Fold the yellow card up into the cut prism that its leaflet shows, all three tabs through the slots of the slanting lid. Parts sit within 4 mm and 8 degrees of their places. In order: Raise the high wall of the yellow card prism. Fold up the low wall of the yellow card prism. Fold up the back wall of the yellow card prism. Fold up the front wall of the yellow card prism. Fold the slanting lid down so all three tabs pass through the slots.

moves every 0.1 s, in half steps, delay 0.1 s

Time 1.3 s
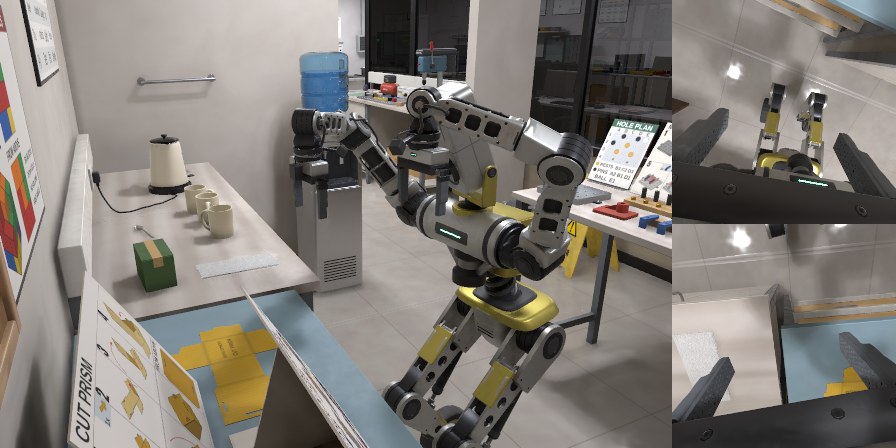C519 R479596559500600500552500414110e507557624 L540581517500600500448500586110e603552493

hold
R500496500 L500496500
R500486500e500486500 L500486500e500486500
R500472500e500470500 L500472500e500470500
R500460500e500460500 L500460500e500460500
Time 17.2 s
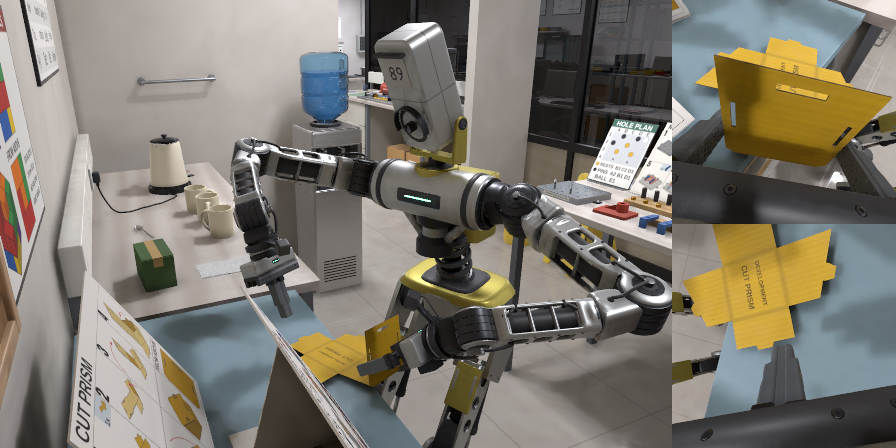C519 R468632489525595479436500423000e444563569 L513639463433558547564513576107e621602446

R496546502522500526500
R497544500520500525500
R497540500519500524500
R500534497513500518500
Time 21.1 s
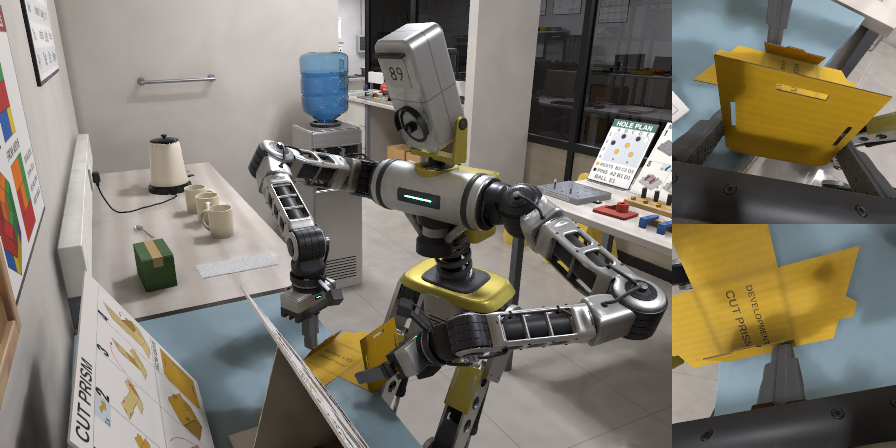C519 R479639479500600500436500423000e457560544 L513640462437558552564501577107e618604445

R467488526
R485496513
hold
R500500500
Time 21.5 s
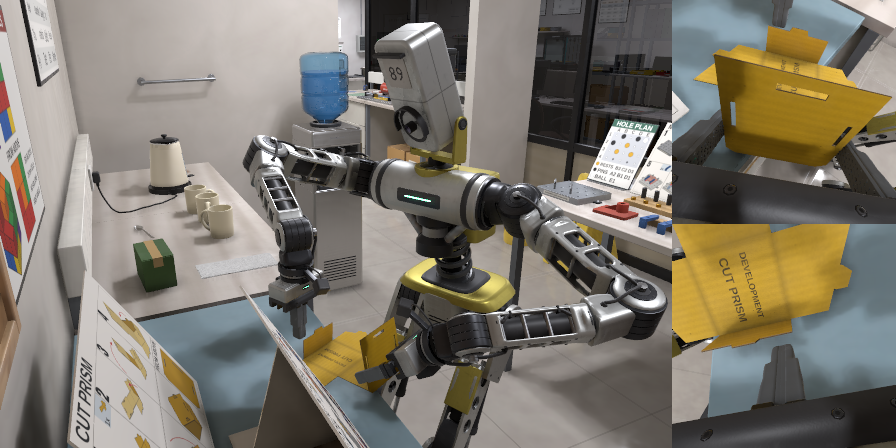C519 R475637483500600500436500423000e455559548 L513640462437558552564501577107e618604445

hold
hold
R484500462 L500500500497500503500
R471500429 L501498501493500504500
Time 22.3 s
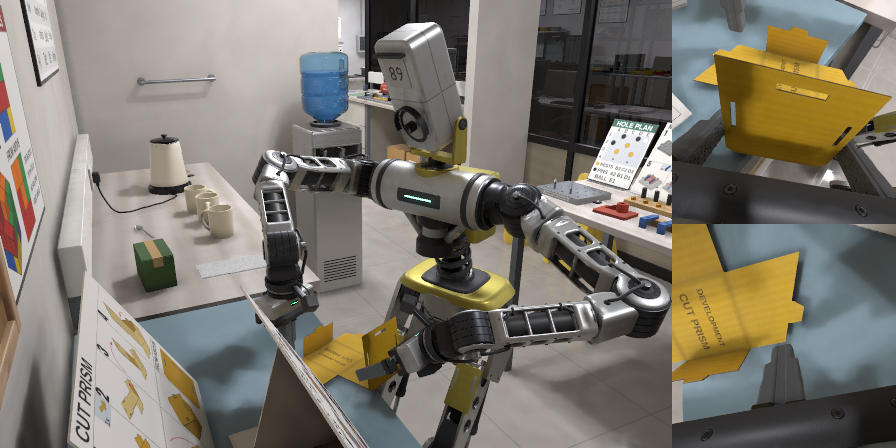C519 R470638465500600501436500423000e463567535 L513639462435558549564507576107e620603446

R497524439
R500538442 L500500500
R505540466
R506532494
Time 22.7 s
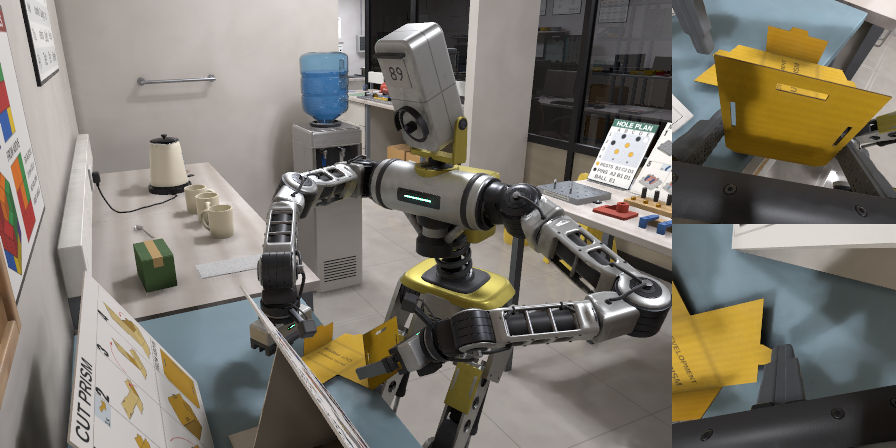C519 R470645454500600501436501423000e474577525 L513639462434558548564509576107e620603446

R507518510
R512506514
R513498512
R510494510
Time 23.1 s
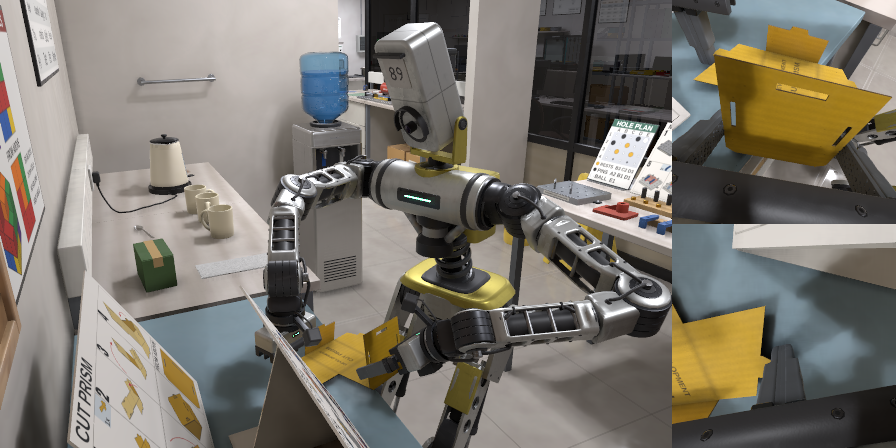C519 R472647457499600500436499423000e471576527 L514639463435558550565508575107e620603446

R510488507 L494498494501496499500
R512482508e496478507 L493500493504496498500
R514476511 L493500493506496497500
R519468515 L493500493506494497500
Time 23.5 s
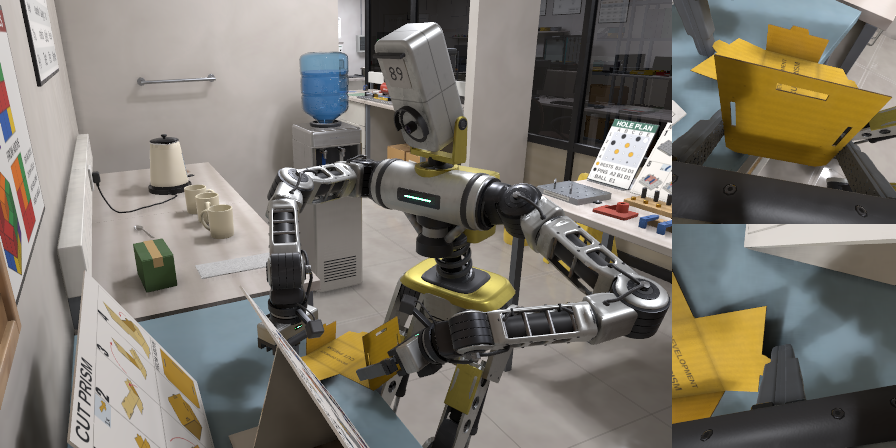C519 R473642458499600499436499423000e470572529 L513640463438558552566503575107e619604445

R522464521 L493502493504494498500e496494496
R526462528 L493502493503494500500e497494497
R536468540
R544478550 L494502494500496500500
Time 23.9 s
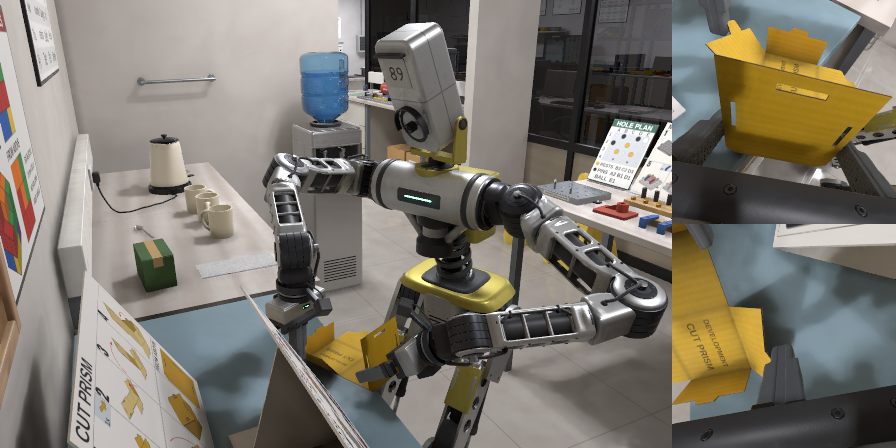C519 R478635464499600500436499423000e466564534 L513640462438558553565500576107e618603445

R544496553 L499502499
R542510548
R538528544
R532540536
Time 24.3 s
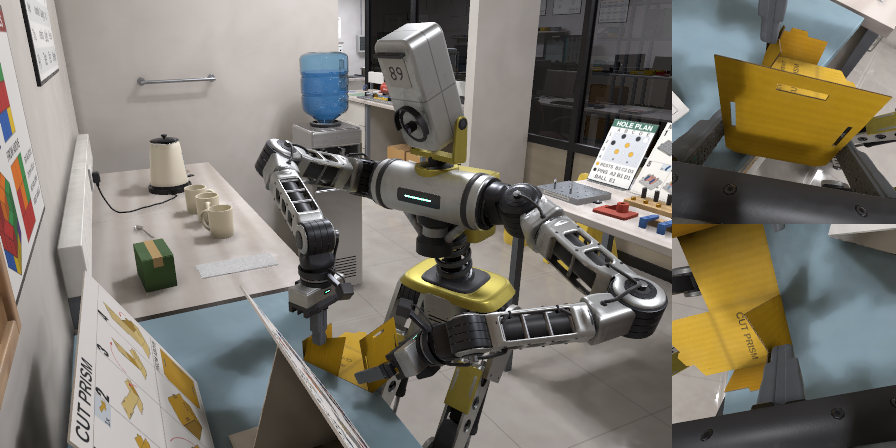C519 R487636475499600500436499423000e463559539 L512640462438558552564500577107e618603445

R520544525
R512540514e500508497
R504532507
R503522503
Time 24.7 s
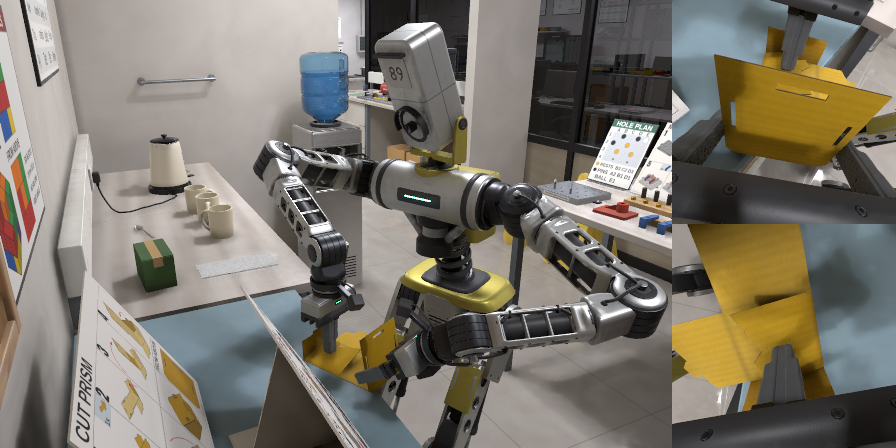C519 R490645479500600500436500423000e462561538 L512640462437558552564500577107e618603445

R501512501
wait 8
R500502500
R499486499
R496466496
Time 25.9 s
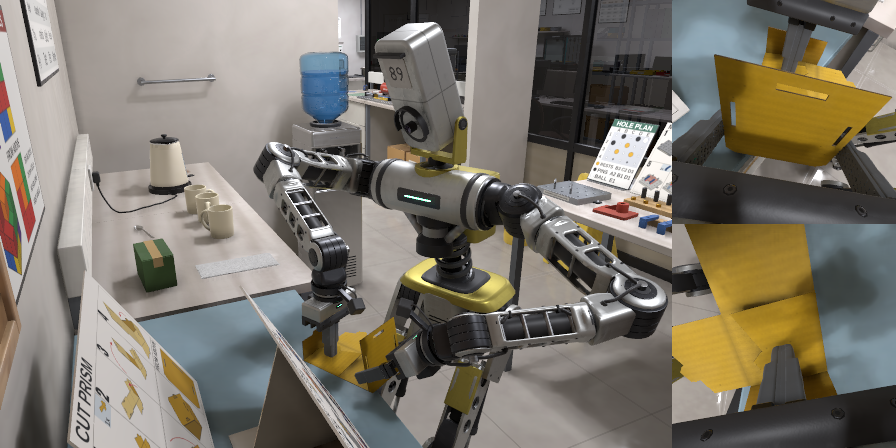C519 R491645479500600500436500423000e462561538 L512640462437558552564500577107e618603445

R485452483
R477452469
R468466461
R466478460
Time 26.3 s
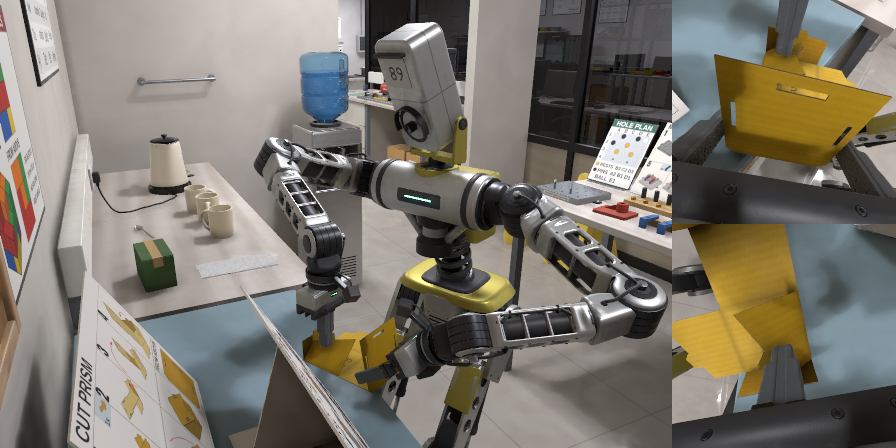C519 R487635474500600500436500423000e463559538 L512640462437558552564500577107e618603445

R469480463
R474480467
R484486479
hold
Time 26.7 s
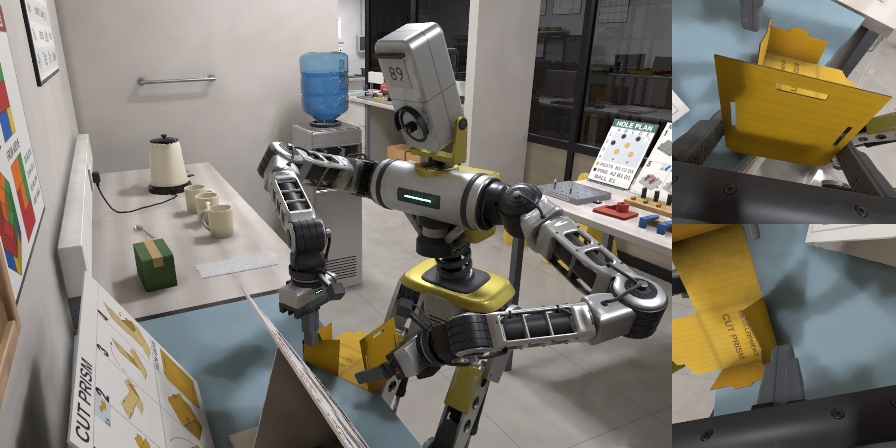C519 R480631467500600500436500423000e465561535 L512640462437558552564500577107e618603445

hold
hold
R500478506
R506458511 L499502499
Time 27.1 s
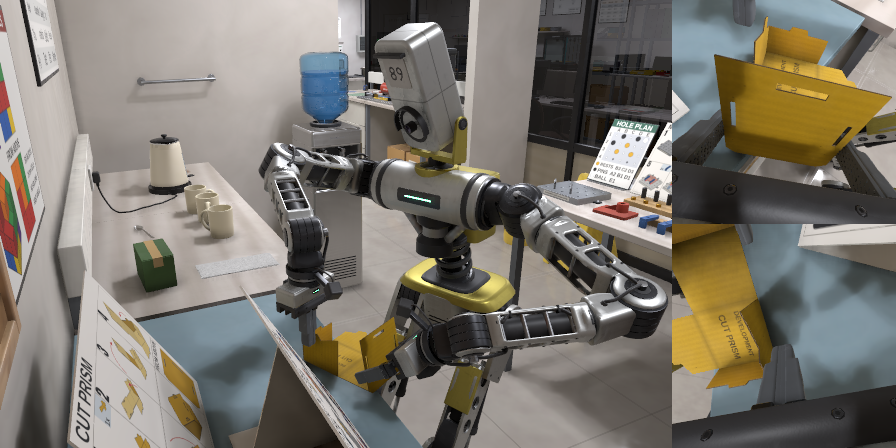C519 R480631467500600500436500423000e465560536 L512640462437558552564500577107e618603445

R525468526 L498502490
R545492537e495470520 L497502477
R558510538e500478511 L494500466503500497500
R562524537e504486504 L492500459504500496500
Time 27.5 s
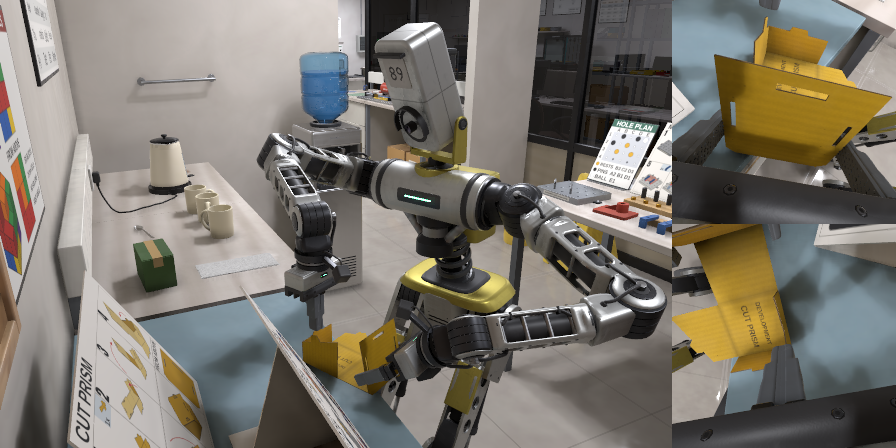C519 R487625473500600500436499423000e465554539 L512640459438558552564500577107e616603444

R562538537 L493498458506500494500
R560542541 L495498459506500494500
R565544551 L495498468507500496500
R564542558 L494498478507500496500
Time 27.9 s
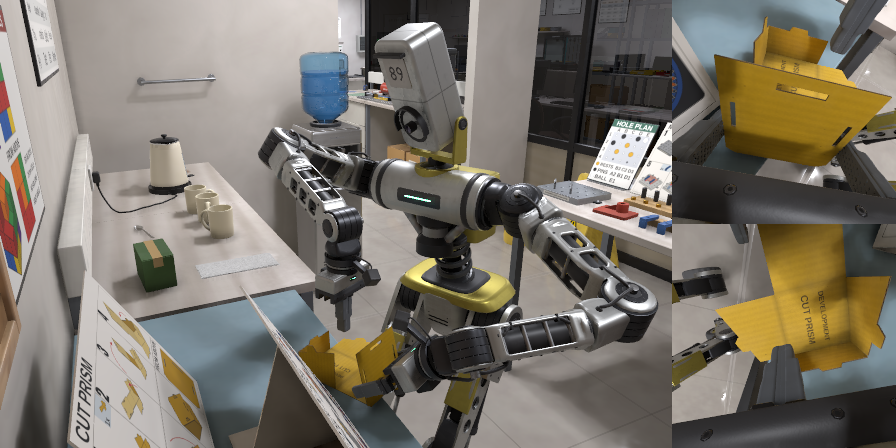C519 R501633481499600500436500423000e466553539 L511639450440558555565494576107e612604443

R552546552 L495500487
R535550542
R516544521
R501532501
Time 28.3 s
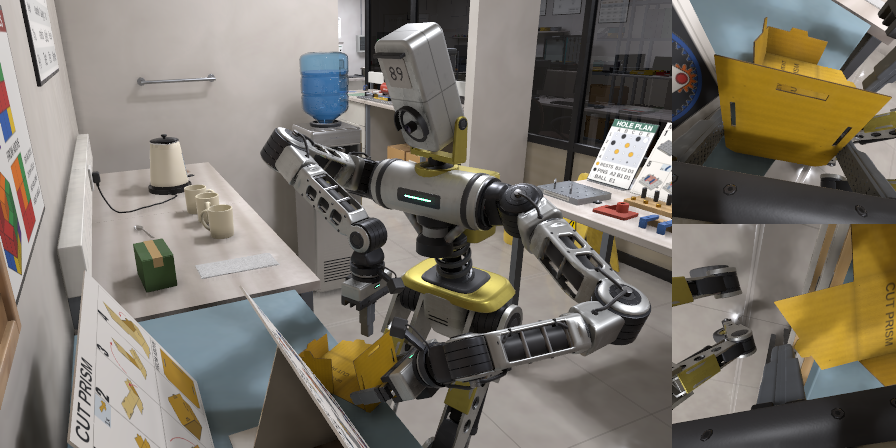C519 R511644492499600500436500423000e467554537 L510639448441557557564492576107e610605443

R491518489e501510493
R485506483e500504497
R488498486
R494494492
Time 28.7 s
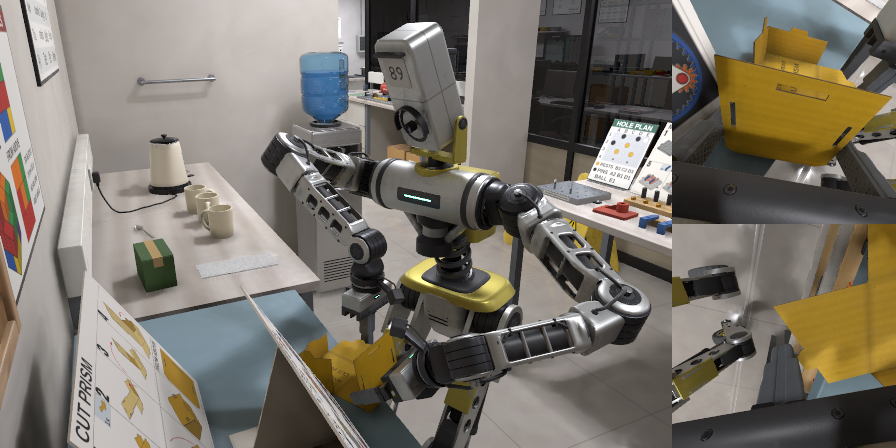C519 R509647490500600500436500423000e467556536 L510639448441558556564492576107e610604443

R496486493 L503502503497500500500
R494480492 L502504504496500502500
R491472489 L503504506496502504500
R488466483 L503504506494504506500
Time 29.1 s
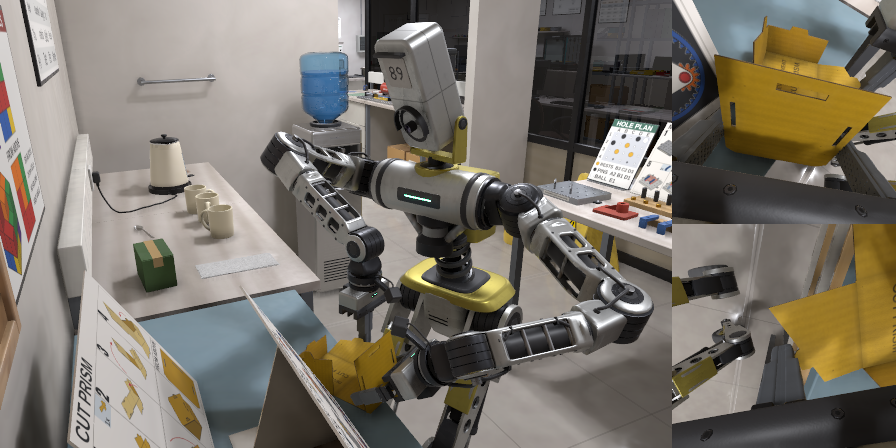C519 R508644489500600501436500423000e467554537 L510639448439558553563495577107e612604443

R482460478 L503504506496504504500
R477460472 L502504504497502503500
R468466461 L500502503499502501500
R459476450
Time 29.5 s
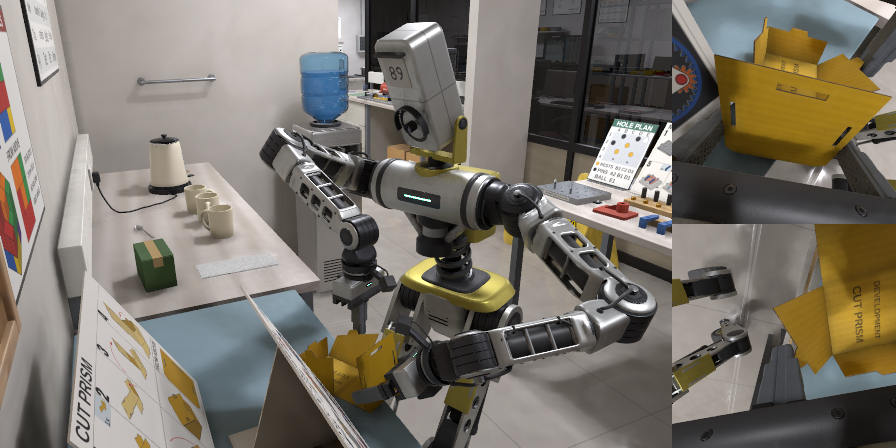C519 R504635483500600500436500423000e466553538 L511640448437558552564500577107e613604444

R456494447
R459512450
R464530457
R471540464
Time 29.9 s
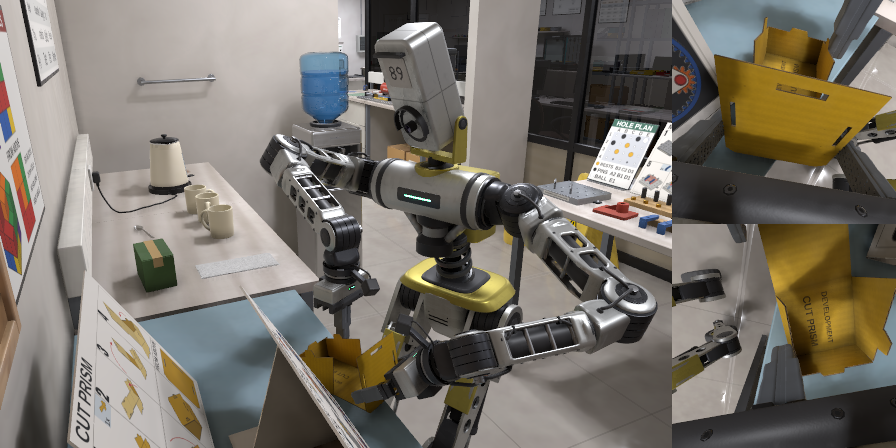C519 R495635472500600500436500423000e467559535 L511640448437558552564500577107e613604444

R481546476
R487540485
R493532493
R497524497
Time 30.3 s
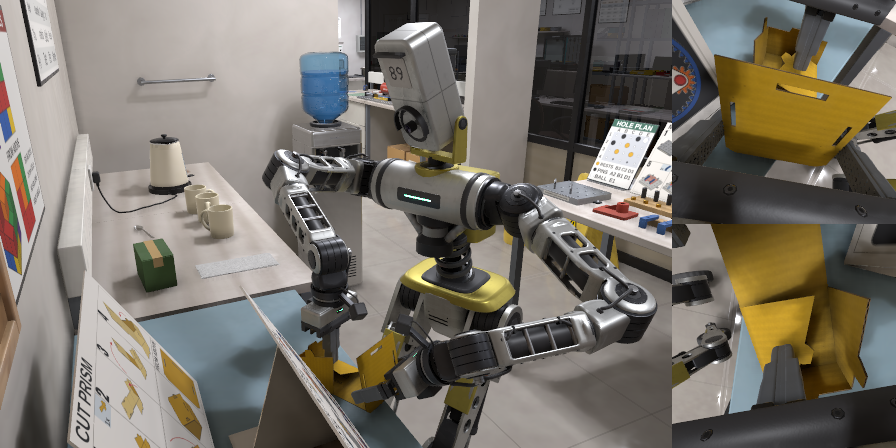C519 R491644468500600500436500423000e468566532 L511640448438558552564500577107e613604444

hold
R499506499
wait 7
R500502500
R501484501
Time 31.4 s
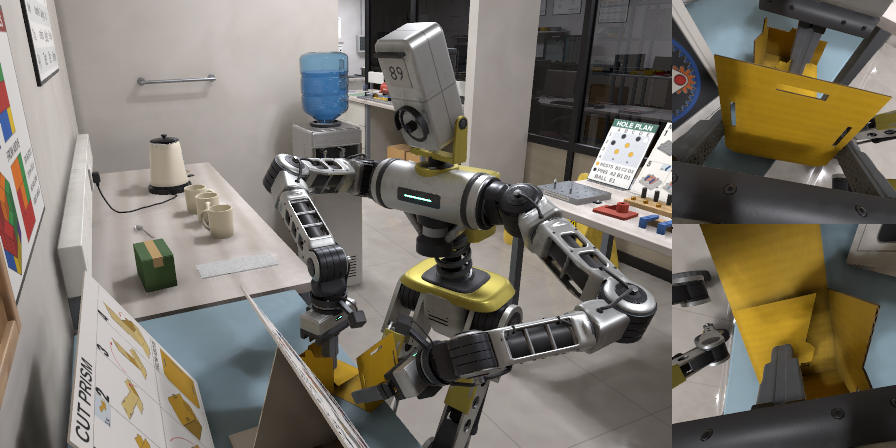C519 R490645468500600500436500423000e468566531 L511640448438558552564500577107e613604444

R504464504
R515452517e499460516 L500502500
R525454529
R531466537
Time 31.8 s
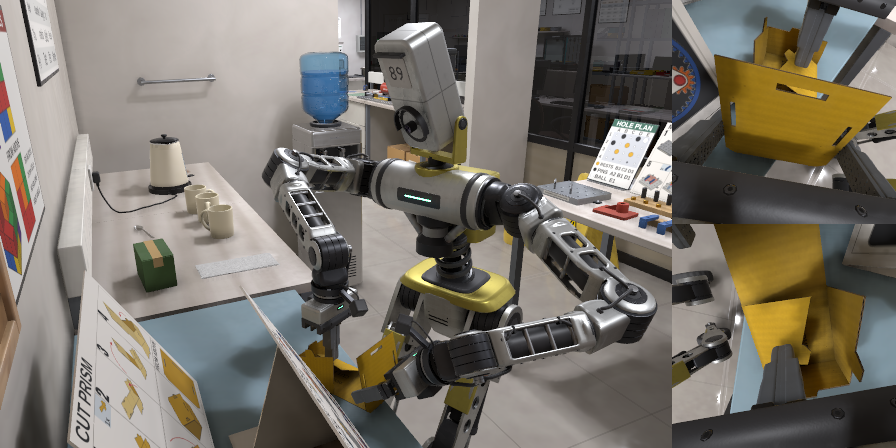C519 R493638470499600500436500423000e467559534 L511640449438558552564500577107e613605444

R532476539
R531478537
R528478532
R516486518
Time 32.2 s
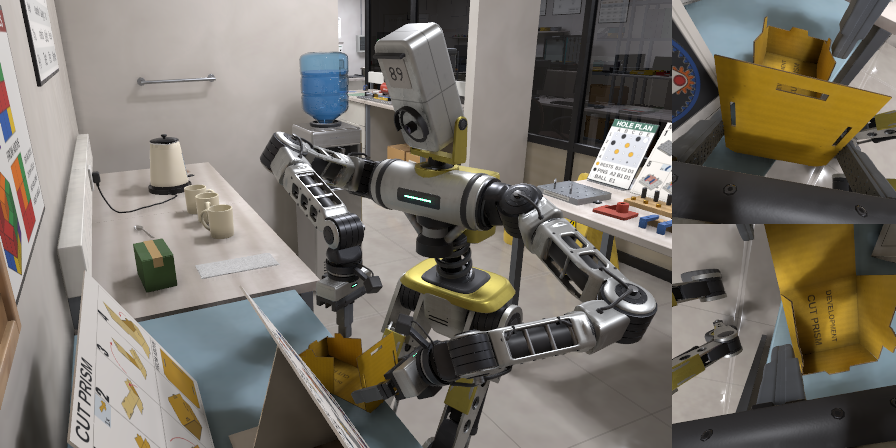C519 R499632478499600500436499423000e466553538 L511640449438558552564500577107e613604444

R504496507
hold
R500502500
R496504504499502499500
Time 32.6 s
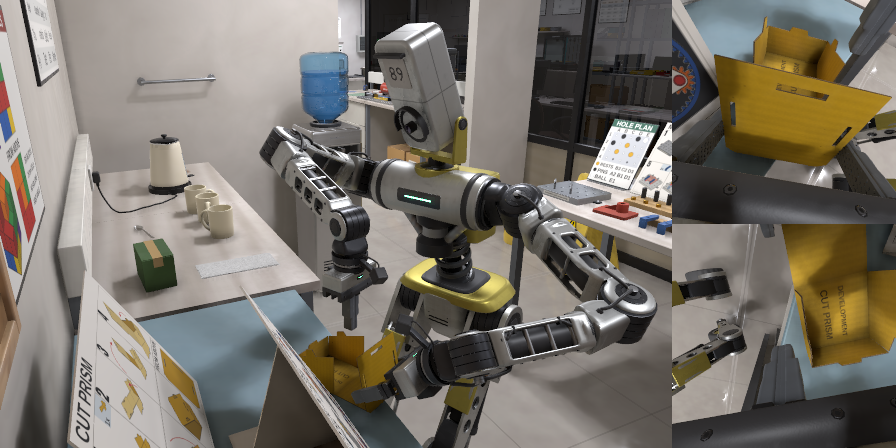C519 R501631480500600500436500423000e466553539 L511640449438558552564500577107e613604444

R475520526490512499500
R452538548480522500500
R437552543474526498500e451492563 L500502500500500500500
R434556517474526498500e460506548
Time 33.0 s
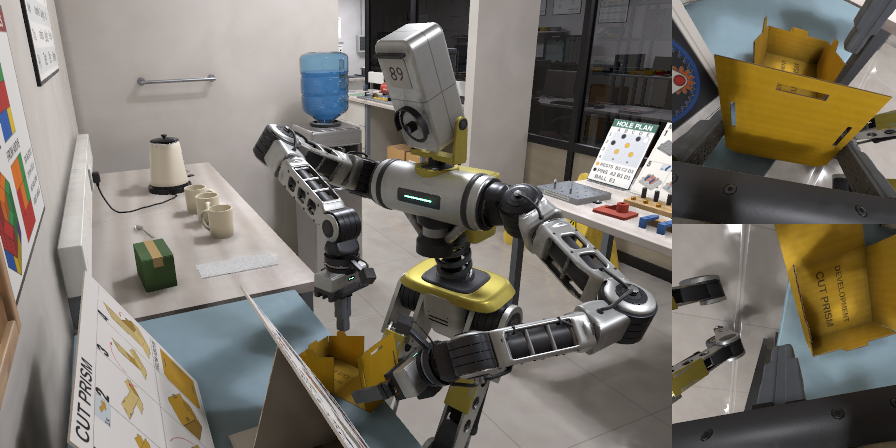C519 R494637487499599490428493431000e458551549 L511640449438558552564500577107e613604444

R444548475476526496500e478520518
R460536443476528496500 L500500500499500499500
R480518454477528498500 L496494504491500489500
R500504483479528502500e501502496 L492486506482500478500
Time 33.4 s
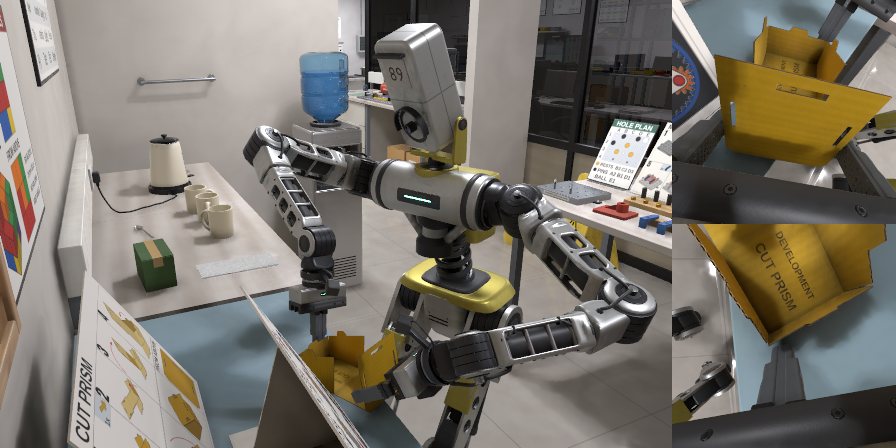C519 R483646480498596472415483450000e455555550 L511640449438559552564500576107e612604443

R506496497479530505500e497500503 L489480509477500472500
R503498500480532503500 L489484509475500471500
R501498501480532503500 L489484509475500471500
R502498504480530503500 L488484510477500472500
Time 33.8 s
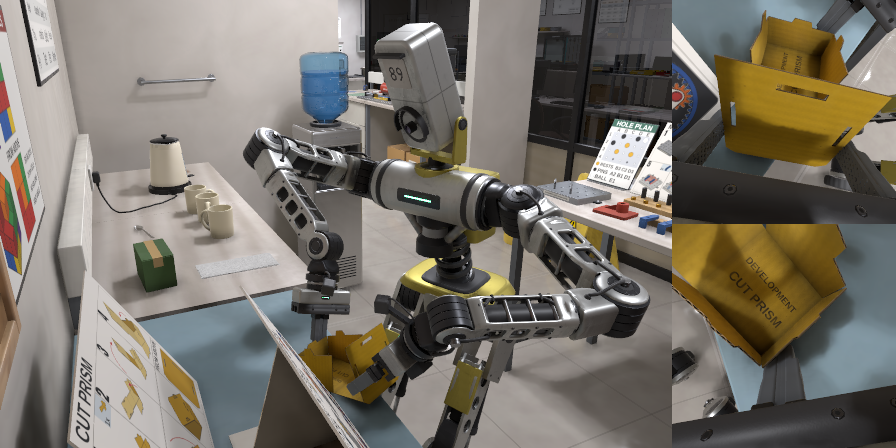C519 R484646480488591460407476473000e455555550 L508636451453579540564500576107e604598440

R503498503479530502500 L485488510477500472500
R503498503476530502500 L485488510477500472500e438466490
R503498503476530502500 L483488512477498472500e435464493
R503498503476528499500 L485490513475498474500e432474499
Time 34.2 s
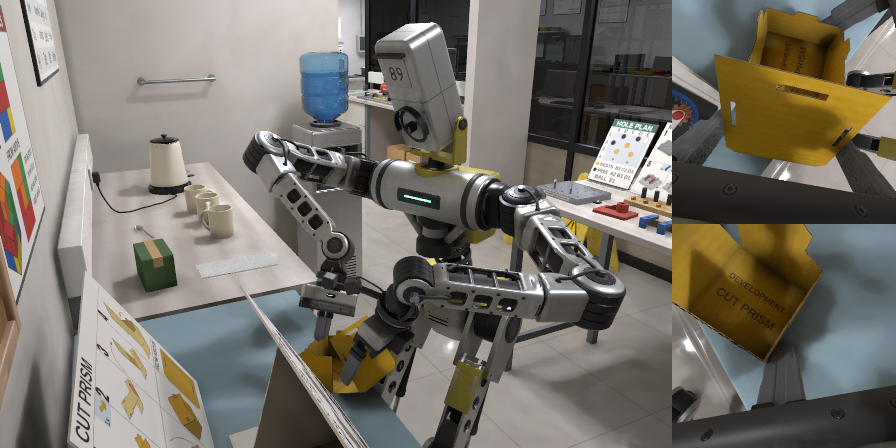C519 R484645481475583449404471499000e455559549 L505633453472593525565499576107e591591438

R504498501474526498500 L485492513477498475500e434478503
R503498500474526498500 L483492512480498478500
R503500500474526498500 L483494512481500479500
R501500501472524498500 L482496513481500479500
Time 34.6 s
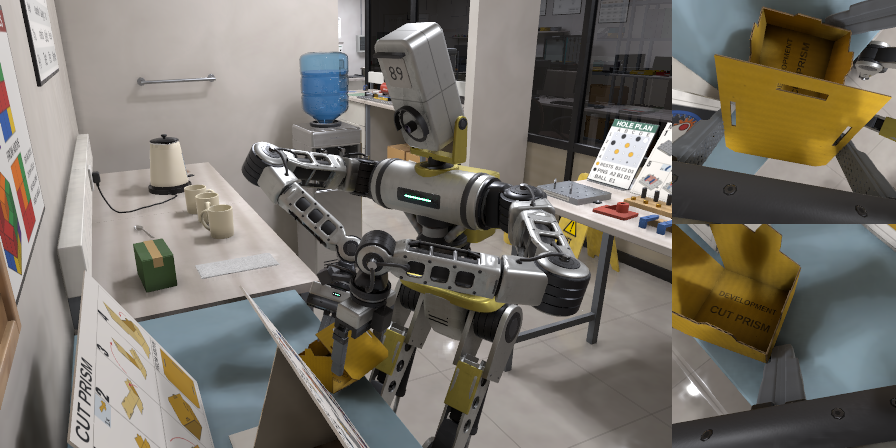C519 R484645481465572441406474524000e454566546 L502631456490599509564500577107e577587439

R503500500470522496500 L483496515481500479500
R503500500470522496500e507532481 L482498516481498479500
R503500500470522496500e515524476 L483500515482498478500
R504500501472518495500 L482502516482500478500e437472528
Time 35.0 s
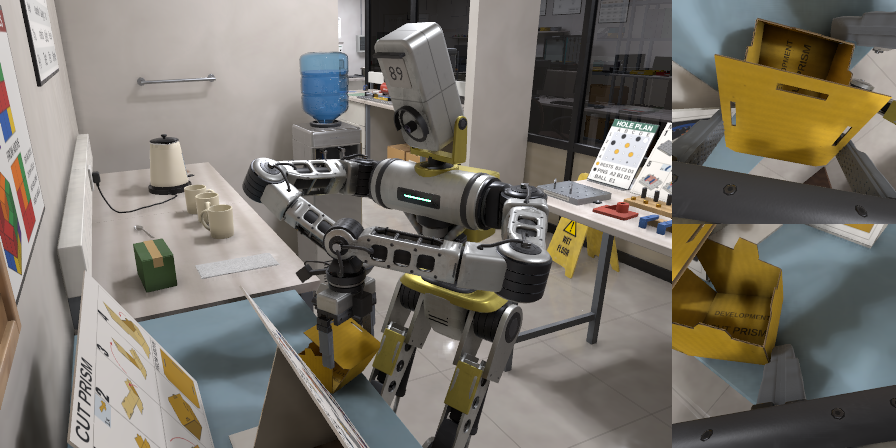C519 R485645481455559433412484545000e455573542 L499630459507600494564500577107e562582444

R503500500483510498500 L482504516481500479500e440466531
L482506516481500479500e440464537
R500502500500500500500 L483510512481500476500e435466545
R500502500 L483512512478500474500e432474554
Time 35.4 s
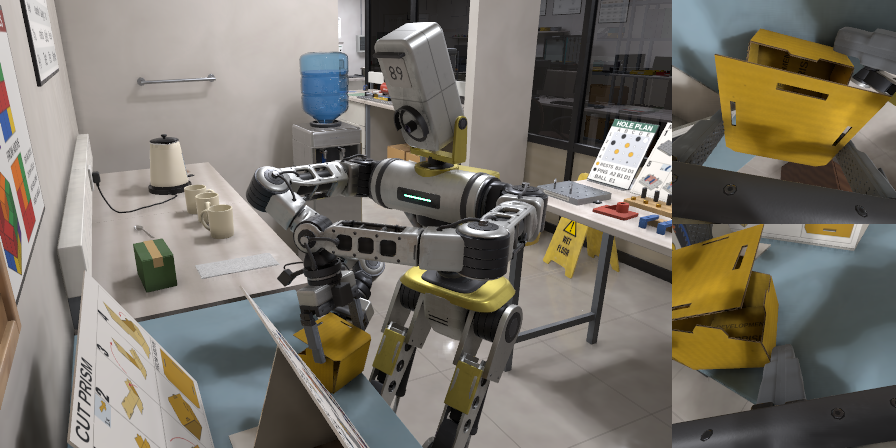C519 R485645481451552430415490552000e456576541 L495630462524595480564500577107e548575452

L488512510478500474500e441484554
L493512504480500478500e449486551
L499510501483502481500e461486543
R500498500 L499510501487500485500e473486537
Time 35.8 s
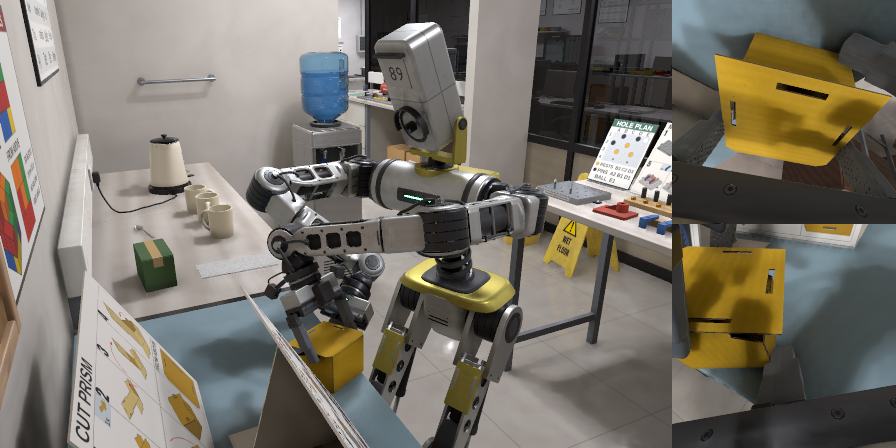C519 R485645481451553430415490552000e456576541 L493632463542584465564500577107e537571463

R494498503 L499508501494500492500e482490524
R490498507 L499506501499500499500e493494510
R492500506
hold
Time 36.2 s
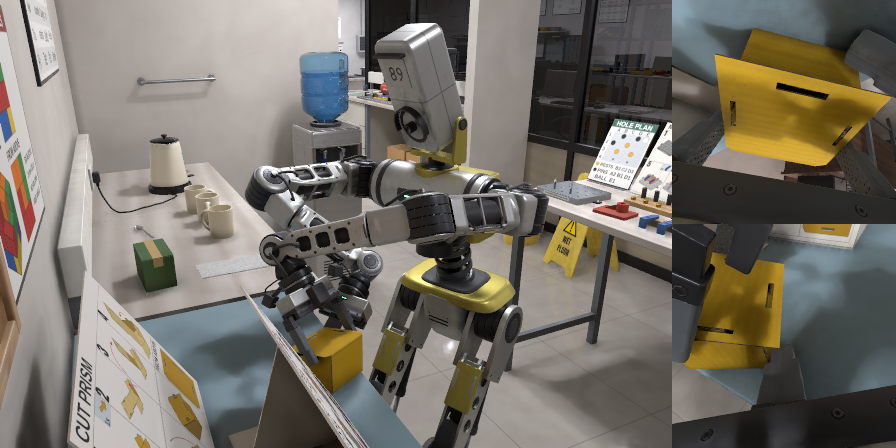C519 R484645482452553430415490552000e455575542 L493633463547579460564500577107e534569467

L499504501501500501500
hold
hold
R493496510 L501506499496500496500
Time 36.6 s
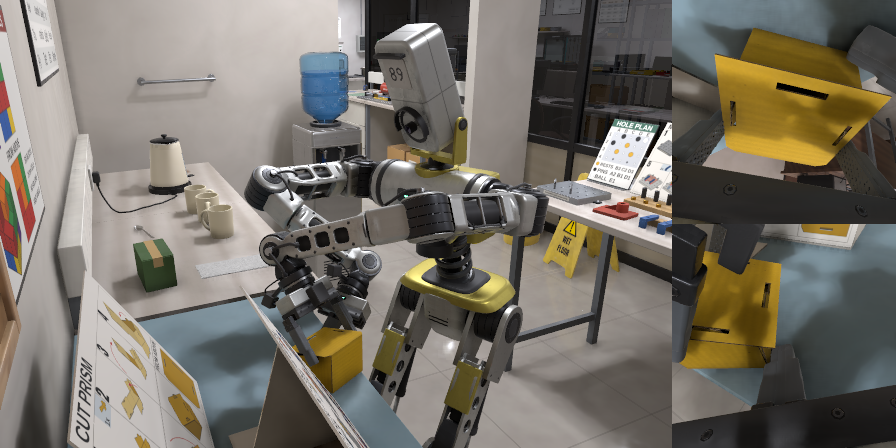C519 R484645482451553430415490552000e455575542 L493633463547579460564500577107e534569467

R485492522 L501508499493500490500
R479486527504498501500 L501508499491500489500
R481484529510496501500e482464530 L501508499493500490500
R482482530510494501500e485460533 L501506499494500492500
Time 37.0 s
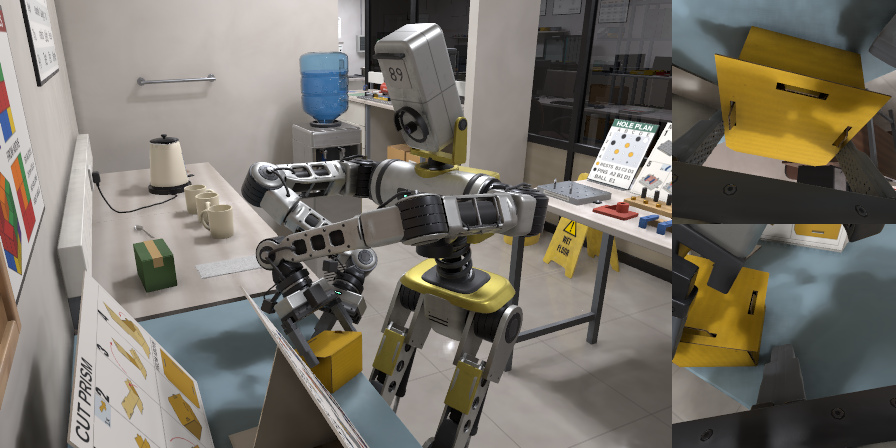C519 R481643487452554431415489551000e451571548 L494633463553572456564500577107e531572471

R482484530510494501500 L501506499494500494500
R489492520507496501500
hold
L501506499499500499500
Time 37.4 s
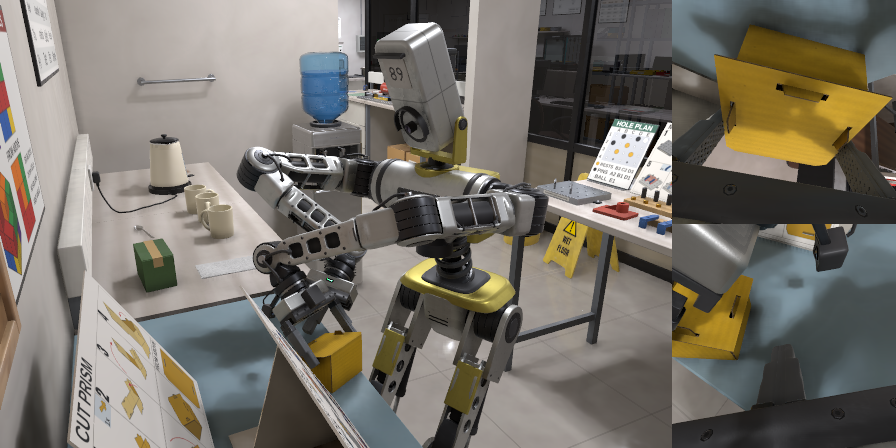C519 R478640492454557432413485547000e449566553 L494633463555569454564500577107e530573473

hold
R497498500 L501506499499500499510
R489496506
R478494512503498500500 L500502500
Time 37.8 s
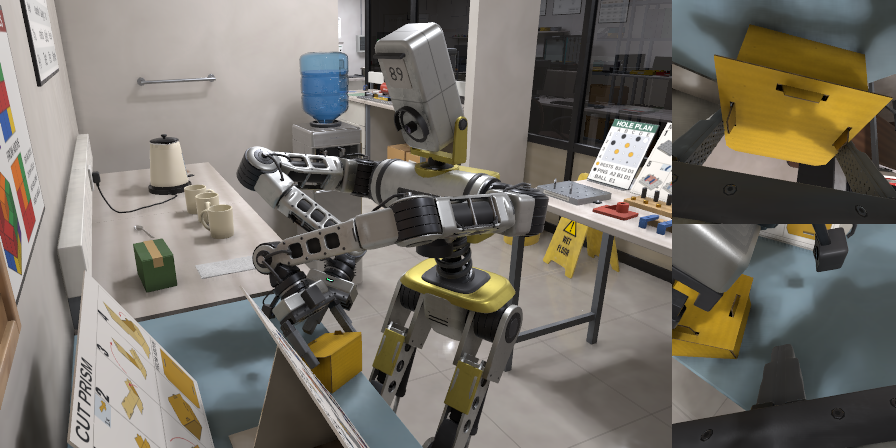C519 R478640492454557432413485547000e449566554 L494634463556569454564500577110e530573473

R471490516 L496488504
R469490518503498500530 L492474509
R468490516503498500500 L486452512504500504500e499468510
R466490518503498500540e477502559 L485436513509500508500e507444510
